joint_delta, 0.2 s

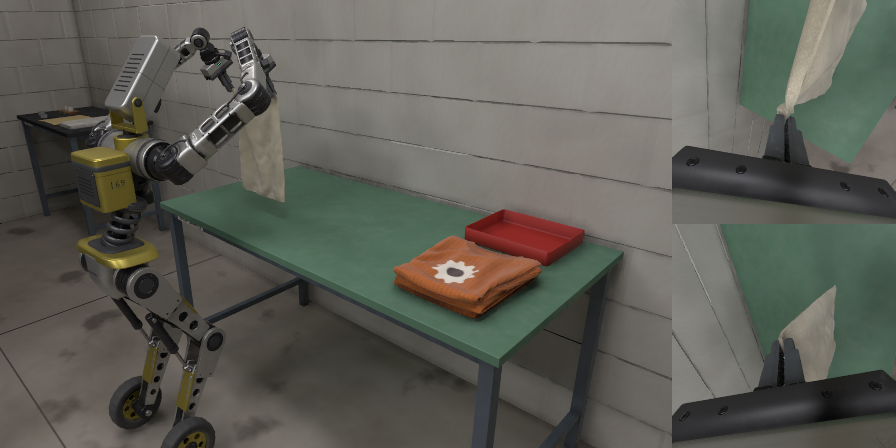R joints 132 30 -86 78 -83 103 -38, 493 -161 1278, 50 -3 -86, -86 5 -50, 4. L joints 128 20 -80 71 94 -102 -41, 509 91 1278, 50 -3 -86, -86 5 -50, 2. Torso joints 372. Base. Camera -741 -1546 1506, 69 62 -36, 66 -75 -2

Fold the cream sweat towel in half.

R509495512510509501508496 L513530509538506481524498 B500500500
